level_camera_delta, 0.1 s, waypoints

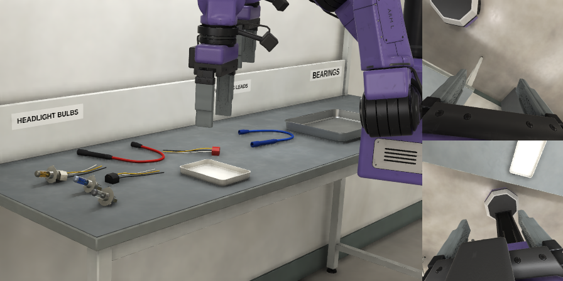R 80 214 1595, 0 100 0, 32 0 95, 94. L 16 256 1194, 0 100 0, -32 0 -95, 94. Base. Camera 557, 1 25 97, 100 -4 0

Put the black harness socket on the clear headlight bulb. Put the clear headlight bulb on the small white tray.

R500500500500500500500 L501500499 B601507582
